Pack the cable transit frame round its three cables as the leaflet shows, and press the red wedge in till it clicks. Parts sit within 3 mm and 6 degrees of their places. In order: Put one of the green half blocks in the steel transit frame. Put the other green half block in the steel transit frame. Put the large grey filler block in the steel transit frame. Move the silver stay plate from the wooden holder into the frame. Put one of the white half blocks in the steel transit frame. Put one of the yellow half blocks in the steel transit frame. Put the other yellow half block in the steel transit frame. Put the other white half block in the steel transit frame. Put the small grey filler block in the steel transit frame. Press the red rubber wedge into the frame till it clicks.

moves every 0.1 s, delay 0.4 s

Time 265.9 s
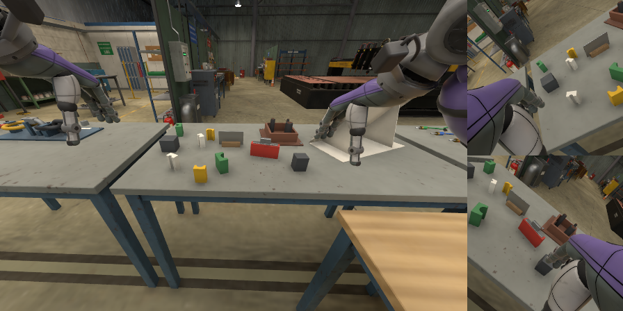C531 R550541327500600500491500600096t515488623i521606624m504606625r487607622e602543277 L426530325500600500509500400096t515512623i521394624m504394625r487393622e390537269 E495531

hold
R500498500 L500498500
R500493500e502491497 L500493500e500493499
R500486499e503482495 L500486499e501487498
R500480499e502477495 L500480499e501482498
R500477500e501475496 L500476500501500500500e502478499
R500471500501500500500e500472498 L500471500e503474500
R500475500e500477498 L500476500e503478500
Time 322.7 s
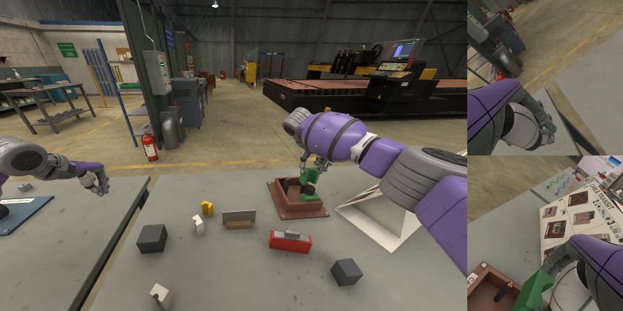C531 R569590372500600500600500508051t514513624i524579625m506580625r490543556e574543300 L390590342500600499505499400000t515456624i524447626m506449625r490459560e376554245 E495531

hold
hold
hold
R500501500
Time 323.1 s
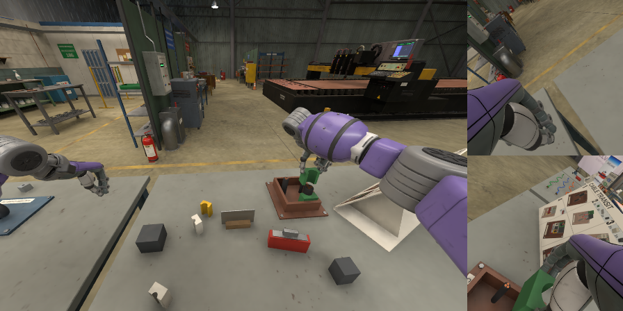C531 R569590372500600500600500508051t514513624i524579625m506580625r490543556e574543300 L390590342500600499505499400000t515456624i524447626m506449625r490459560e376554245 E495531

R500503500500501501500
R500507500
R500511500
R500515500
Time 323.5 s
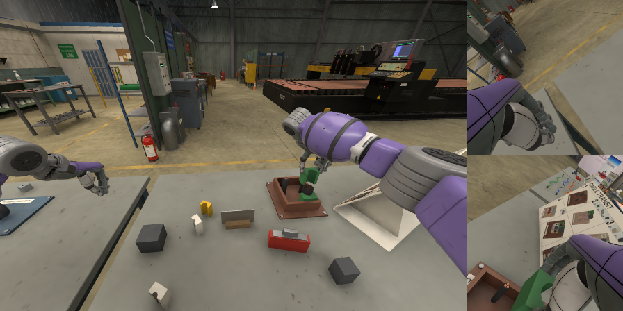C531 R569590372500600500600500508051t515513624i524579625m506580625r490543556e574543300 L390590342500600500505500400000t515456624i524447626m506449625r490459560e375554245 E495531

R500518500
R500519500
R500518500
R500518499
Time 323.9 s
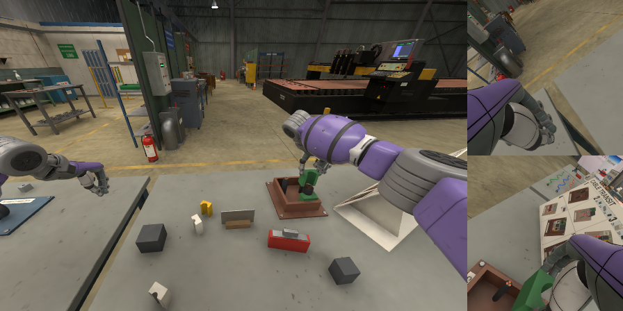C531 R569594372499600500600501508051t516513624i524579625m506580625r490543556e573546300 L390590342500600500505500400000t515456624i524447626m506449625r490459560e375554245 E495531

R500518499
R500519499
R500518499
R500518499
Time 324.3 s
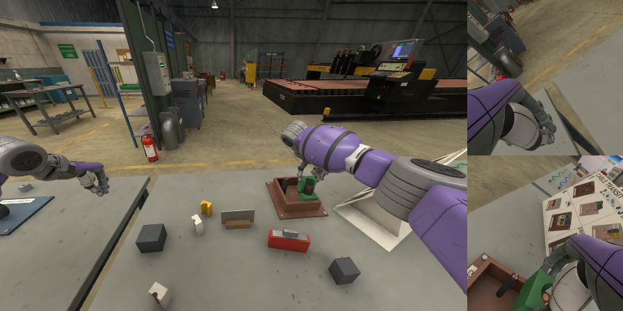C531 R569602372499600500600501508051t516513624i524580625m506580625r490543556e573550300 L390590342500600500505500400000t515456624i524447626m506449625r490459560e375554245 E495531

R499517499
R499511499t502537490i498482497
R500503500
hold
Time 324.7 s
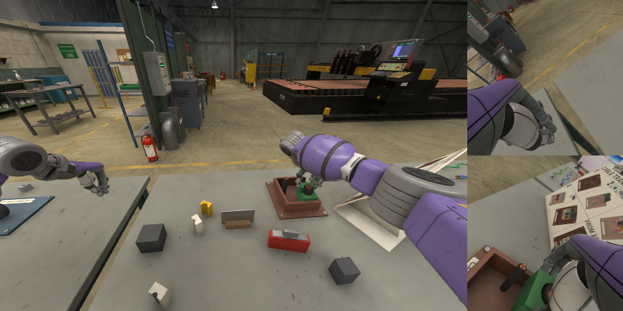C531 R569610372499600500600501508051t516513624i524580625m506580625r490543556e572554300 L390590342500600500505500400000t515456624i524447626m506449625r490459560e375554245 E495531

hold
Rt501528494i499486498m500486497
Rt500510499i500495500m500495499
Rt500499500i500501500m500501500
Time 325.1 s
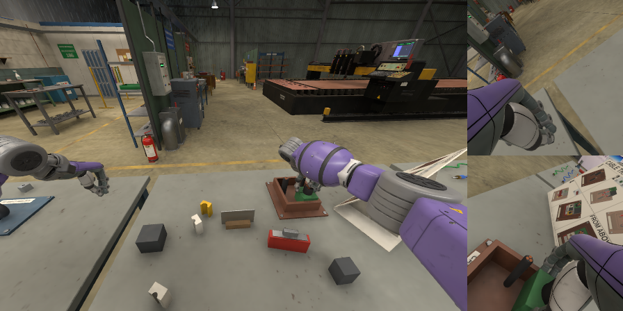C531 R569614372499600500600501508051t515513624i524580625m506580625r490543556e571555300 L390590342500600500505500400000t515456624i524447626m506449625r490459560e375554246 E495531

Ri500501500
Rt501499500i500502500m500501500
Rt501499500i500502500m500502500
Rt500495500i500505500m500505500r500499502
Rt500489499i499512500m500512500r500499505
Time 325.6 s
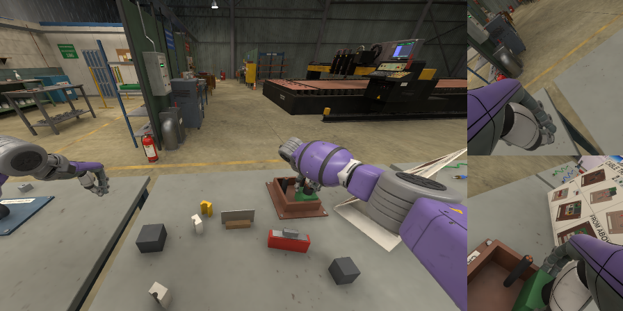C531 R569614371499600500600501508055t515511624i524581625m507581625r490543556e571555300 L390590342500600500505500400000t515456624i524447626m506449625r490459560e375554246 E495531

Rt500487499i499518499m500518499r500499505
Rt500492500i500512500m499518500r500499506
Ri500502500m500505500r500499505
Rt500501500i500496500m500496500r500499504
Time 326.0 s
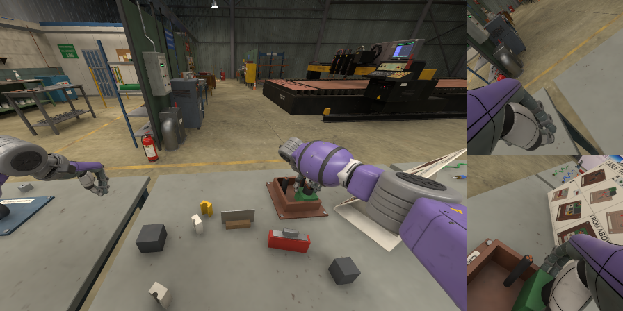C531 R569614371499600500600501508067t515505624i524588626m507587625r490542558e571555300 L390590342500600500505500400000t515456624i524447626m506449625r490459560e375554246 E495531

Rt500501500i500496500m500493500
Rr500500501
R500498500r500500501
R500486500
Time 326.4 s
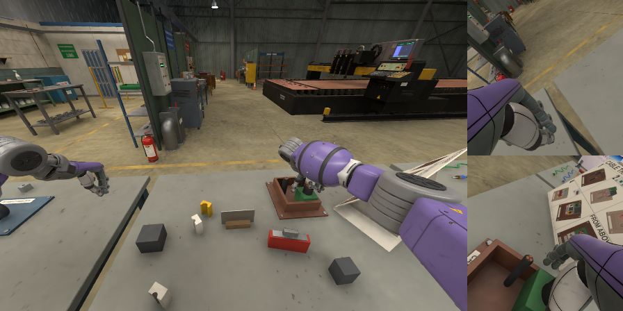C531 R569614371499600500600501508085t515498624i523597625m506599625r490541565e571555300 L390590342500600500505500400000t515456624i524447626m506449625r490459560e375554245 E495531

R499472500500499500500e506484501
R497461499500492500500e514478499
R492457497499484500500
R480463494499478500500
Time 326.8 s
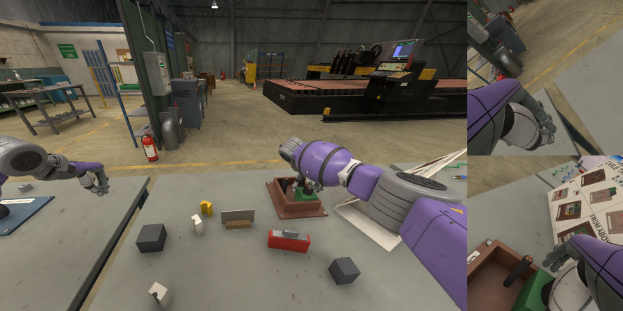C531 R569612371499600500600501508082t515498624i523595625m506596625r490540566e572554300 L390590342500600499505500400000t515456624i524447626m506449625r490459560e375554245 E495531

R467472491500475500500
R459483489500473500500
R456492488500473500500
R454497488499473501500e502497499
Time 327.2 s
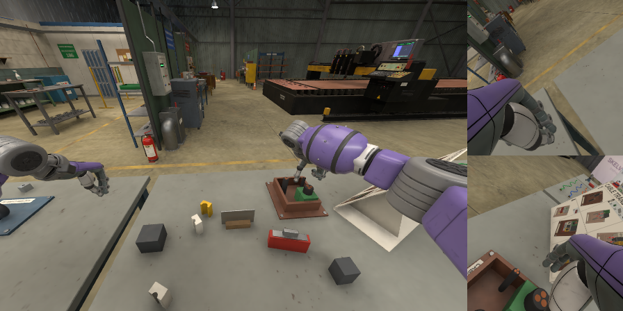C531 R565595370500600499596501529082t515498624i523595625m506596625r490540566e579546298 L390590342500600500505500400000t515456624i524447626m506449625r490459560e375554246 E495531

R454499487499473501500e499497501
R454500487500473500500e497499502
R454501487500473500500e495501503
R453500487500473501500e494501503
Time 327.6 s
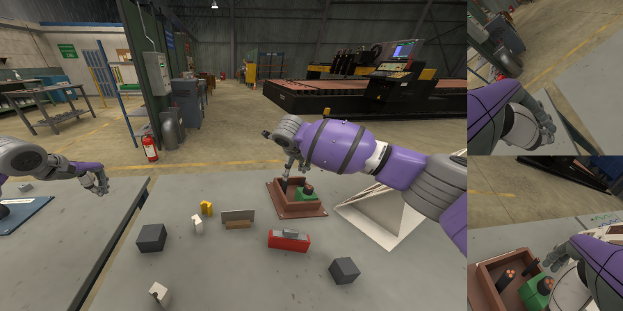C531 R546590365500600499576500565082t515498624i523595625m506596625r490540566e582544297 L390590342500600499505499400000t515456624i524447626m506449625r490459560e375554245 E495531

R453500487500473501500e492500504
R453500487499473501500
R454500487499473501500
R453500487500473501500
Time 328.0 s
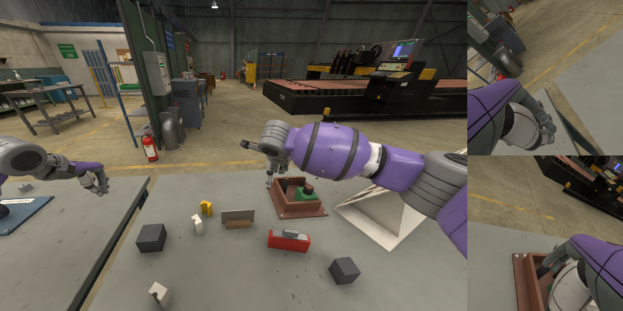C531 R525590359501600500544500590082t515498624i523595625m506596625r490540566e580544298 L390589342500600500505500400000t515456624i524447626m506449625r490459560e375554245 E495531

R454500488500473500500e486500506
R455500487500473500500e484498506
R454500487500473501500e483500506
R454501487500474501500e481502506
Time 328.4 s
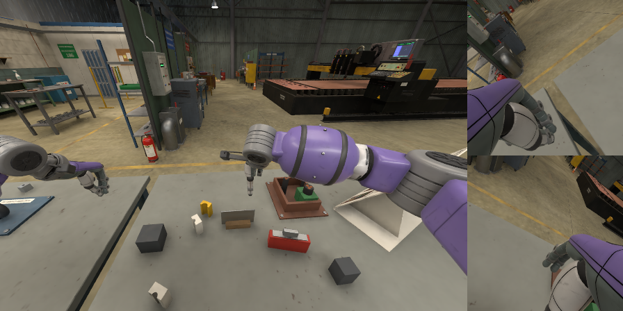C531 R505590353501600499503501600082t515498624i523595625m506596625r490540566e574545300 L390590342500600499505500400000t515456624i524447626m506449625r490459560e375554245 E495531

R453501487500473501500e478502507
R453499487500473501500e476501506
R454500487500473500500e474501506
R454499488500473501500e471501505
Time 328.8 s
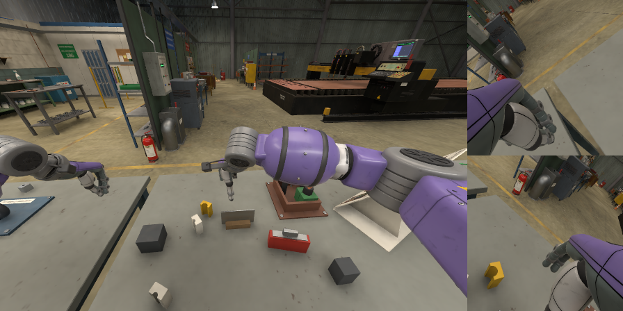C531 R484590347501600500463501593082t515498624i523595625m506596625r490540566e566545303 L390590342500600499505499400000t515456624i524447626m506449625r490459560e375554246 E495531

R455501487500473501500e469503504
R455500488500473501500e466502502
R453503487500473500500
R454505488500473500500
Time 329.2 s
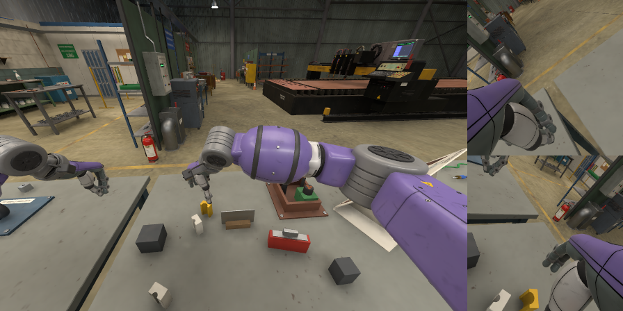C531 R464590341501600500428501570082t515498624i523595625m506596625r490540566e554545306 L390590341500600499505499400000t515456624i524447626m506449625r490459560e375554245 E495531

R456510487500473501500
R462519489500473501500e458509493
R467527491501474501500e457509490
R478528495501478501500e465512488
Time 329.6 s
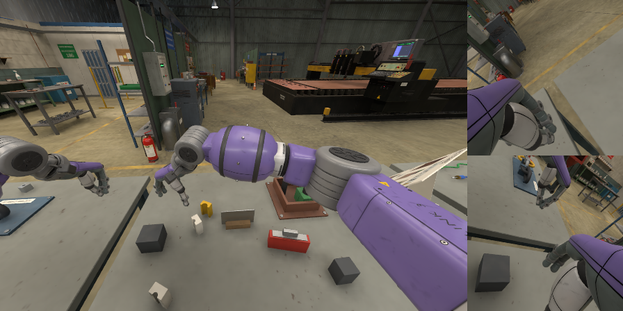C531 R443592336501600499406501535082t515498624i523595625m506596625r490540566e536547306 L390590342500600499505499400000t515456624i524447626m506449625r490459560e375554246 E495531

R490524498501484500500
R498516499501491500500
hold
hold
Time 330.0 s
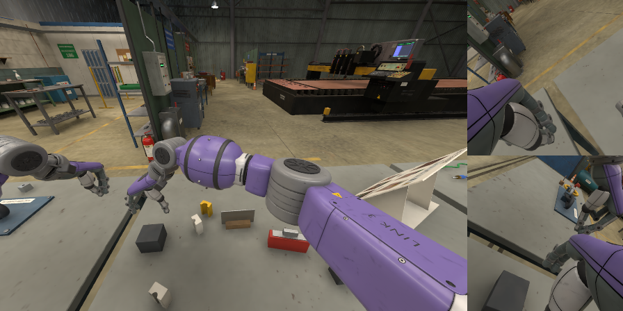C531 R429601332500600499400500498082t515498624i523595625m506596625r490540566e519552301 L390590342500600500505500400000t515456624i524447626m506449625r490459560e376554246 E495531

hold
hold
hold
hold
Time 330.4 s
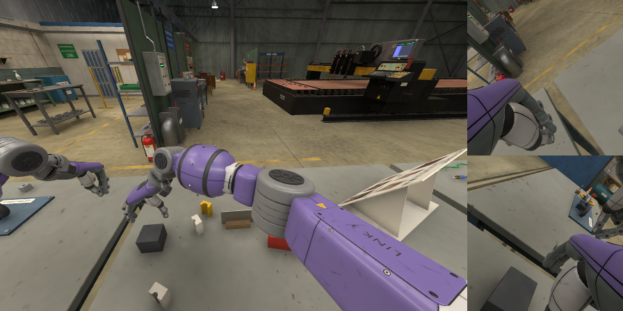C531 R429605332500600500400500490082t515498624i523595625m506596625r490540566e516554300 L390590342500600500505500400000t515456624i524447626m506449625r490459560e375554246 E495531

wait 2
R501512494
R501523489
R501525492
R501518497
R500512499
R500507500
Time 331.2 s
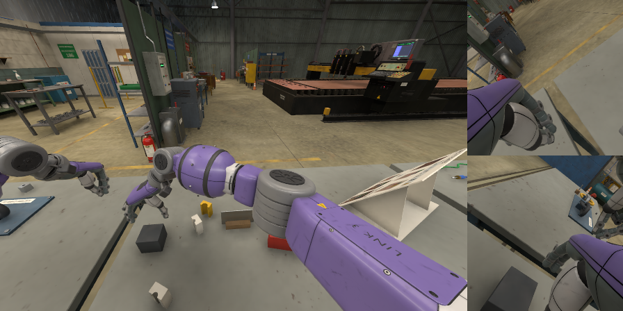C531 R429609330500600500400500490082t515498624i523595625m506596625r490540566e517557300 L390590342500600500505500400000t515456624i524447626m506449625r490459560e375554246 E495531

R500504500
hold
hold
hold
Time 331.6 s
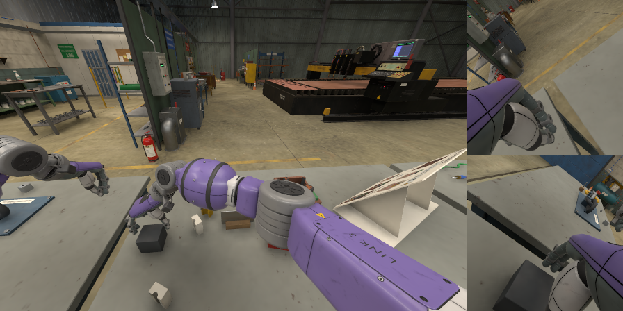C531 R429616328500600500400500490082t515498624i523595625m506596625r490540566e517560299 L390590342500600500505500400000t515456624i524447626m506449625r490459560e375554246 E495531

Rt500506500i500495500m500494500
hold
Rt500506500i500495500m500495500
Rt500506500i500495500m500495500
Rt500506500i500495500m500495500
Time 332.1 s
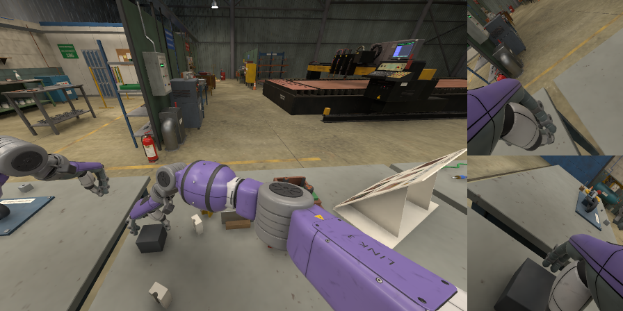C531 R429617328500600500400500490080t515499624i523594625m506594625r490540566e517560299 L390590342500600500505500400000t515456624i524447626m506449625r490459560e375554246 E495531

Rt500505500i500495500m500495500
Rt500505500i500495500m500499500
Rt500507500i500496500m500497500
Rt501521498i500490500m500490499r500500497
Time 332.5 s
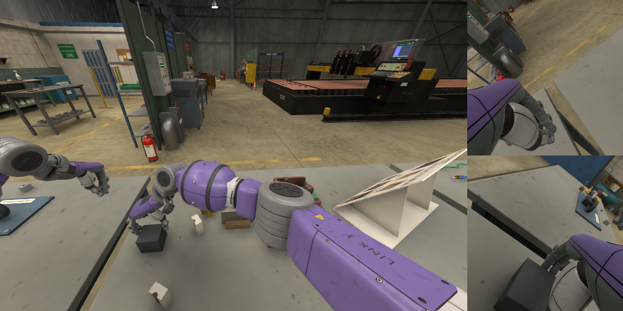C531 R429617328500600500400500490065t515507624i523587625m506587625r490540566e517560299 L390590342500600500505500400000t515456624i524447626m506449625r490459560e375554246 E495531

Rt502533494i499484499m500484497
R500496500t503536492i499482498m500482496r500500497
R500489500t503537492i498480498m500481496r500500497
R502476501500503500500m499480496
R506460502500510500500i498480497r500500497e518476513
R515452505500515500500t503537491m500482496r500501497e529470515
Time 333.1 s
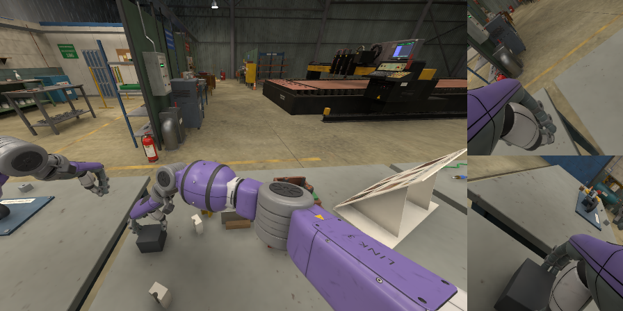C531 R429617328500600500400500490058t515511624i524585625m506585625r490540563e517560299 L390590342500600500505500400000t515456624i524447626m506449625r490459560e375554246 E495531

R527455508499516500500e539472513
R537466510499516500500r500501497e543479510
R545477513499517500500e547484507
R549485515499517500500e549489503
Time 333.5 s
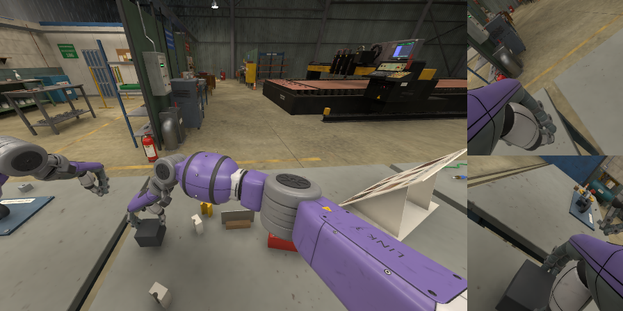C531 R431604329500600501400500500057t515511624i523583625m506583625r490541560e525551303 L390590342500600499505500400000t515456624i524447626m506449625r490459560e376554245 E495531

R551492515499516500500i499482498r500501499e548493499
R550497515500516500500e545495496
R550499515500516500500e543496493
R551500515499517499500e541497491
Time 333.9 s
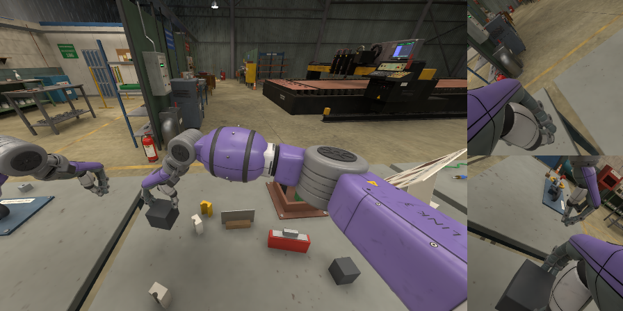C531 R448591334500600500403500525057t515511624i523583625m507583625r490542557e545544306 L390590342500600500505500400000t515456624i524447626m506449625r490459560e375554245 E495531

R552499515499517499500e539497489
R552499515500516500500e537498487
R551498515500516500500e536498485
R551499515499516500500e532498485
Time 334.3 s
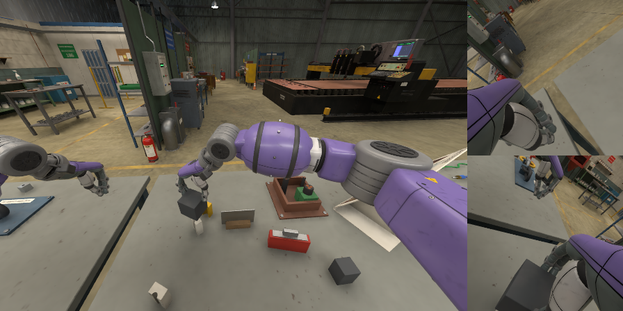C531 R470590341499600501412499548057t515511624i524583625m507583625r490543556e565542304 L390590342500600500505500400000t515456624i524447626m506449625r490459560e375554245 E495531

R551500515499517499500e530498484
R549499515500516499500e528498483
R551499515500517500500e526498483
R551500515500516500500e523498483
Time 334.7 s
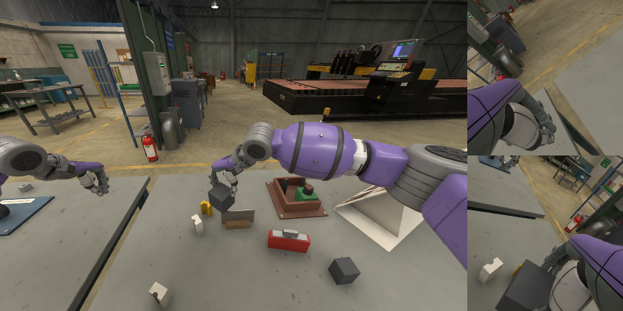C531 R493590347500600500428500569057t515511624i524583625m507583625r490543556e581542297 L390590342500600500505500400000t515456624i524447626m506449625r490459560e375554245 E495531

R551499516500516500500e521498483
R551499515500517500500e519499484
R552500515500517499500e517499485
R550498515500516499500e513498488
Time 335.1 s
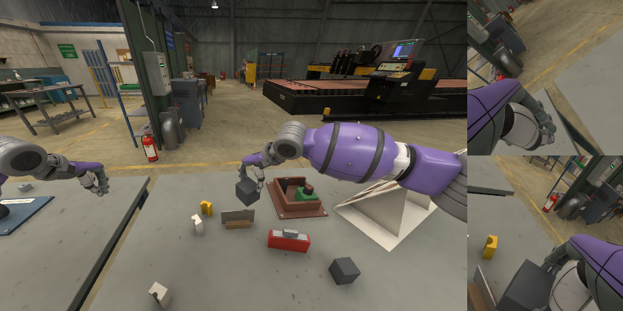C531 R515590354500600500447500585057t515511624i524583625m507583625r490543556e592541290 L390590341500600499505500400000t515456624i524447626m506449625r490459560e375554245 E495531

R551498515500517500500e512498488
R545500513500515500500
R536500511500512500500
R523500507500508500500
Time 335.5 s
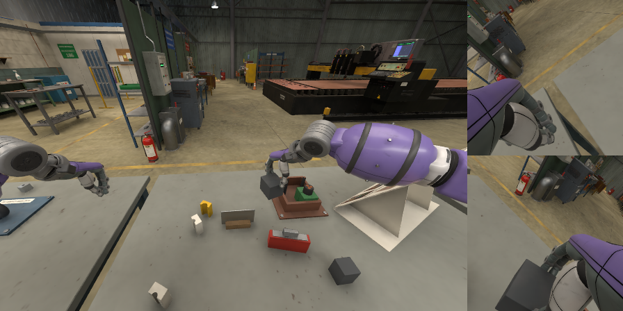C531 R538590361500600500470500595057t515511624i524583625m507583625r490543556e599540283 L390590342500600500505500400000t515456624i524447626m506449625r490459560e375554245 E495531

R509499502
hold
R499499500
hold
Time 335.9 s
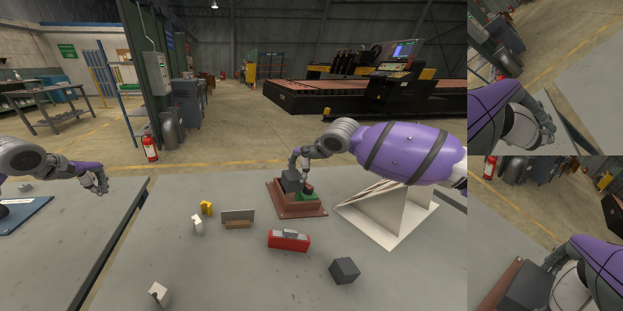C531 R556590366499600500490500600057t515511624i524583625m507583625r490543556e602541280 L390589341500600500505500400000t515456624i524447626m506449625r490459560e375554245 E495531

R500500501500500501500
R501501501499500504500
R501507501499500504500
R500515500499500502500
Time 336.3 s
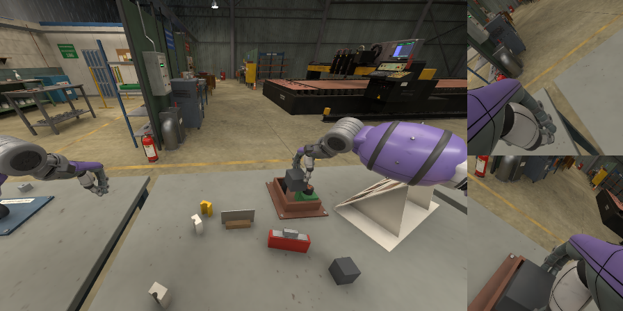C531 R557590367500600500491500600057t515511624i524583625m507583625r490543556e602541280 L390589341500600500505500400000t515456624i524447626m506449625r490459560e375554245 E495531

R499520500
R500521500
R501517499
R503509499
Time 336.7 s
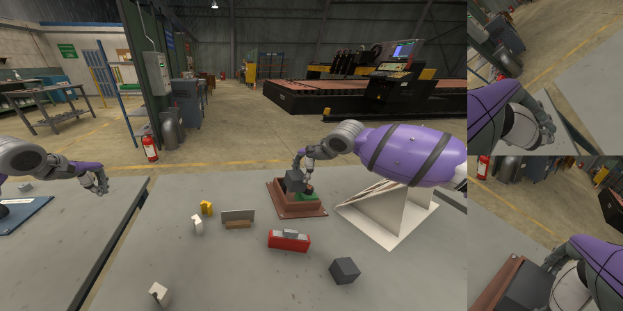C531 R557593367496600498491501600057t515511624i524583625m507583625r490543556e602542280 L390589341500600500505500400000t515456624i524447626m506449625r490459560e375554245 E495531

R503505500
R501508500
R500515500
R500520499e499504500
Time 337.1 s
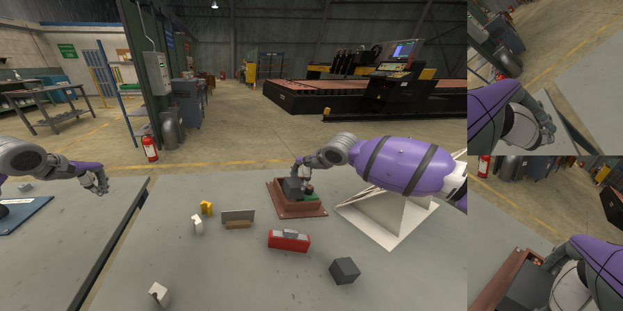C531 R558601367496600498491501600057t515511624i524583625m507583625r490543556e602545280 L390589341500600499505500400000t515456624i524447626m506449625r490459560e375554245 E495531

R500522498e498504501
R499521498
R499517498
hold
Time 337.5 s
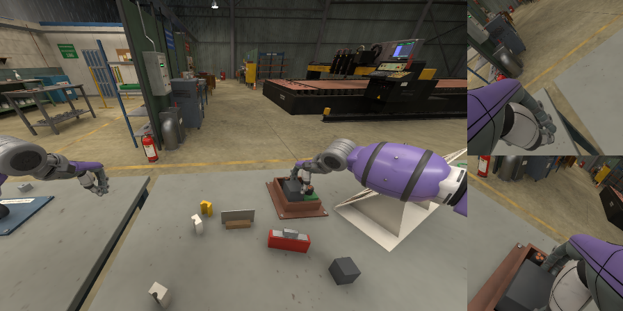C531 R558607367496600498491501600057t515511624i524583625m507583625r490543556e602547280 L390589341500600500505500400000t515456624i524447626m506449625r490459560e375554245 E495531

hold
R500499500
hold
R500500500t501519498i499491500m499491499
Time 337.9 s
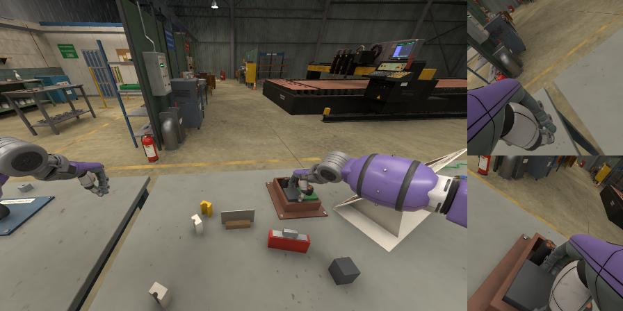C531 R558614366496600498491501600057t515511624i524583625m507583625r490543556e601550280 L390590342500600499505499400000t515456624i524447626m506449625r490459560e375554245 E495531

Rt501500500i500500501m500499500
Rt500499500i500501500m500501500
Rt500499500i500501500m500501500
Rt500499500i500502500m500502500
Rt500499500i500502500m500502500
Rt500492500i500508500m500508500r500499504
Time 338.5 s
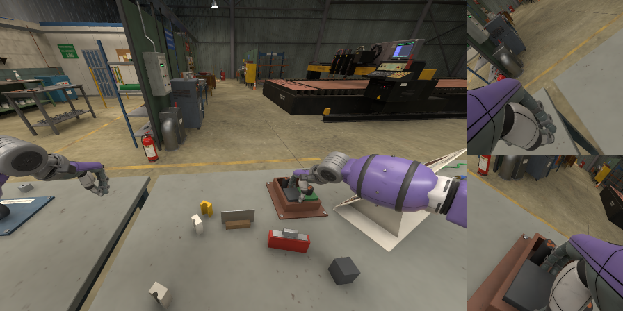C531 R558614367495600499491501600062t515508625i524585626m506585625r490543556e601550280 L390590342500600500505500400000t515456624i524447626m506449625r490459560e375554246 E495531

Rt500494499i500506499m500507500r500499505
Rt500497500i500503500m500503500r500499505
Rt500501500i500500499m500498500r500499505
Rr500499505
hold
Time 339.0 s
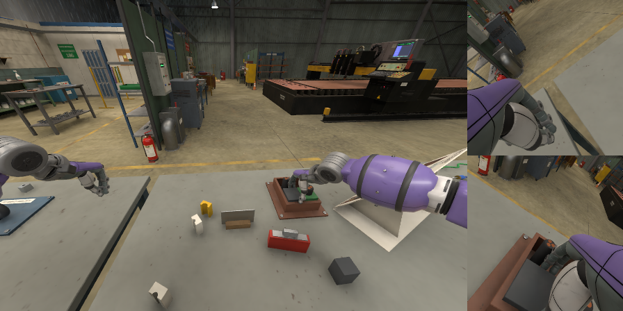C531 R558615366495600498491501600075t515502624i524591626m506592625r490542559e601550280 L390590342500600500505500400000t515456624i524447626m506449625r490459560e375554246 E495531

R499492500t500501500
R499479500
R498466500
R494456498
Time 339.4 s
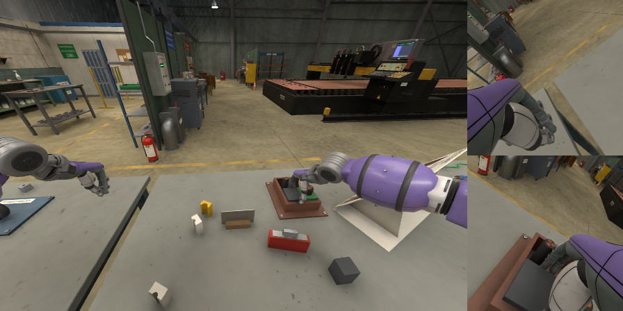C531 R558615366495600498491501600073t515502624i523590625m506590625r490540565e601550280 L390590342500600500505500400000t515456624i524447626m506449625r490459560e375554246 E495531

R484456493i500499500
R469464487500500499500e497485505
R458479483e492490510
R453489481500500499500e487495514
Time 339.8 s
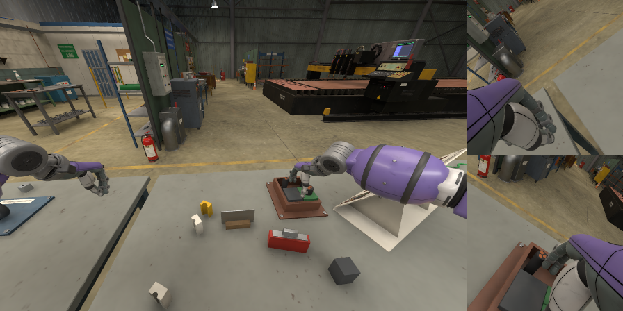C531 R557601366495600499491501600072t515503624i524591625m506590625r490541566e602545280 L390590342500600500505500400000t515456624i524447626m506449625r490459560e375554246 E495531

R451497480500500499500e484499516
R450499480500500499500e480500519
R451501480500500499500e477501520
R450502479500500499500e473501521
